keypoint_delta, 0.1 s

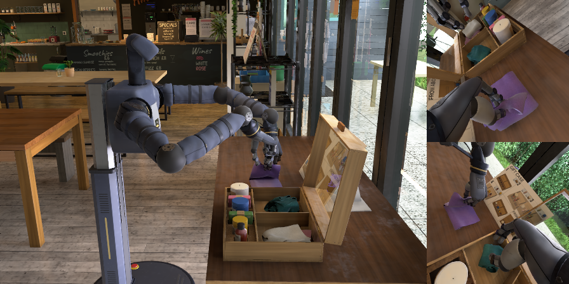R 176 549 1513, 1 100 0, 85 -1 53, 30, tips 15 24 124, 24 69 125, 6 69 125, -10 40 66, -21 39 60. L 226 660 1739, -1 97 23, -2 -23 97, 5, tips 14 -30 125, 24 -50 125, 8 -50 124, -10 -43 56, -22 -42 51. Base. Camera 743, 0 30 95, 100 2 0

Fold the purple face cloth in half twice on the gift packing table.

R500500500t500500500i500500500m500499501r500500500l500500500 L501509467500495513500495524t502473491i496510496m498509496r500500500l500500500 B500500500
